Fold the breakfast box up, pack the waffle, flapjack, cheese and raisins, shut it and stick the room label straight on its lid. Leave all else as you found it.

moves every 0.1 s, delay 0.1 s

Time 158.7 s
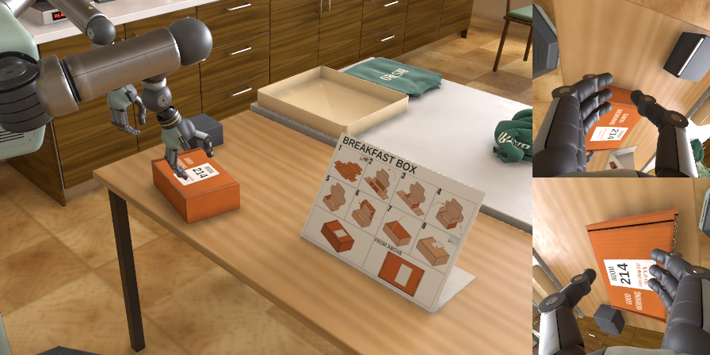C530 R453712631534592519414539466072t500456645i523545647m500545647r477545647e462603562 L402707685526595519558469575025t500522645i523480647m500480647r477480647e336605716

R527492452501513506500
R524493457501511504500i500499500
R519494465500509503500e506495461 L499499499
R512496476500506503500e502496476
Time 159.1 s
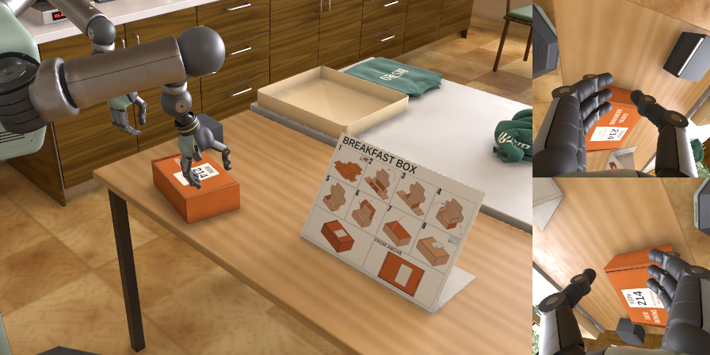C530 R463709614530594515407533481071t500455645i523544646m500544647r477544647e466602544 L402707685526595519558469575025t500522645i523480647m500480647r477480647e336605716

R505498490
hold
hold
hold
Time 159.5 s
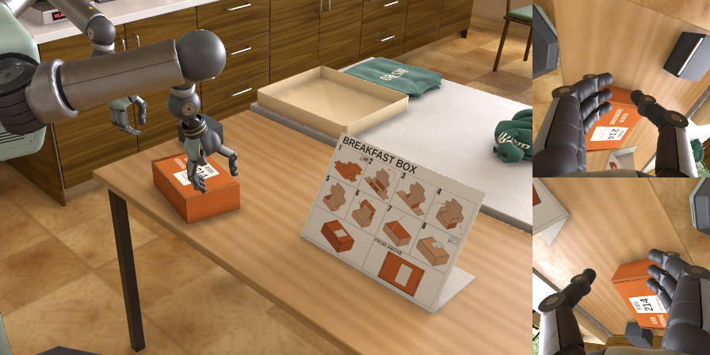C530 R466708608528595514406530486071t500455645i523543646m500544647r477544647e467601538 L402707685526595519558469575025t500522645i523480647m500480647r477480647e336606716

R498502516500496498500 Lt500501500i500498500m500499500r500498500
R497505534499491496500 Lt500505500i500495500m500495500r500495500
R495507546498488495500 Lt500508500i500492500m500492500r500492500
R494508553498487494500 Lt500511500i500490500m500490500r500490500
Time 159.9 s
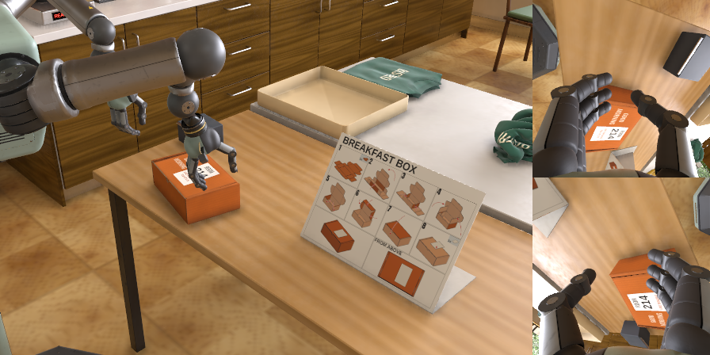C530 R466709618530594515408533478071t500455645i523543646m500544647r477544647e465603550 L402707685526595519558469575030t500524645i523477647m500477647r477477647e336606716

R494509556499486494500e485508552 Lt500512500i500489500m500489500r500489500
R494508554499486494500 Lt500512500i500488500m500488500r500488500
R490509551499489495500 Lt500512500i500488500m500488500r500488500
R486511547500493497500 Lt500509500
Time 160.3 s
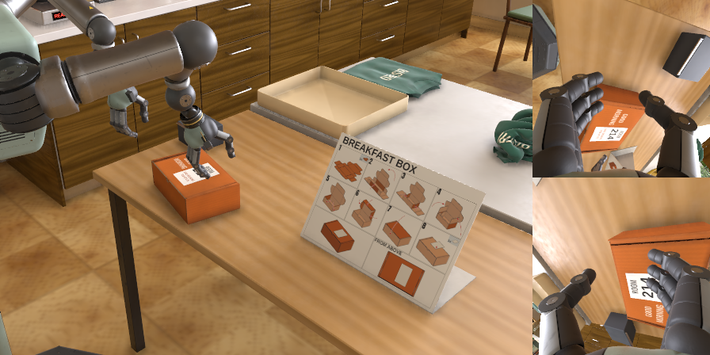C530 R464713639534592519417539461071t500455645i523543647m500544647r477544647e460605567 L402707686526595519558469575052t500535645i523466647m500466647r477466647e336605716

R487512535501496498500
R491513522
R495516511
R500516504500500500500
